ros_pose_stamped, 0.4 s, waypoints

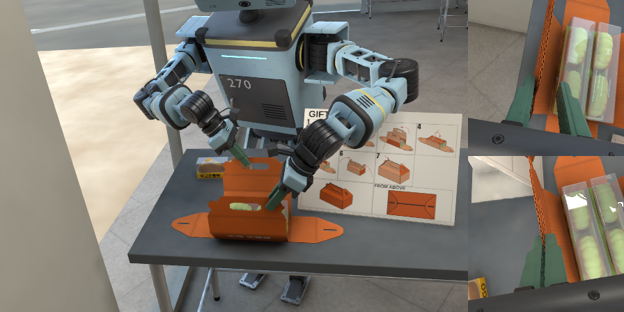R 451 151 167, -20 56 -81, 94 33 -1, 1. L 588 298 153, 18 -54 -82, -95 -32 0, 26. Base. Camera 1326 672 732, -74 -47 -47, -50 86 -9
right_pose: {position: {x: 0.4513, y: 0.1514, z: 0.1668}, orientation: {x: -0.551, y: -0.774, z: -0.178, w: 0.257}}
right_gripper: {position: 0.0014}
left_pose: {position: {x: 0.5882, y: 0.2980, z: 0.1530}, orientation: {x: 0.775, y: -0.557, z: 0.243, w: 0.174}}
left_gripper: {position: 0.0257}
base: {forward: 0.0000, left: 0.0000, turn_left: 0.000}

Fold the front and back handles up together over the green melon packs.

right_pose: {position: {x: 0.4519, y: 0.1517, z: 0.1658}, orientation: {x: -0.553, y: -0.772, z: -0.180, w: 0.255}}
right_gripper: {position: 0.0000}
left_pose: {position: {x: 0.5889, y: 0.2967, z: 0.1529}, orientation: {x: 0.775, y: -0.557, z: 0.242, w: 0.174}}
left_gripper: {position: 0.0000}
base: {forward: 0.0001, left: 0.0000, turn_left: 0.000}
